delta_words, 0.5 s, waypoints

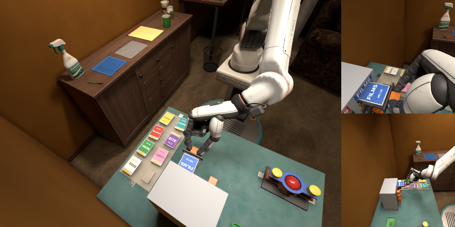R 48 514 255, -30 81 -50, -86 -1 50, 7, tips 22 47 177, 22 86 178, 9 64 90, -14 61 79, -31 60 72. Base. Camera 719, -5 78 62, 100 7 0

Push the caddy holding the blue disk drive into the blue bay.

R left 27 down 2 near 54 cw 2 close 7t503524492i504476491m500499501r500500500l501500500 B500500500
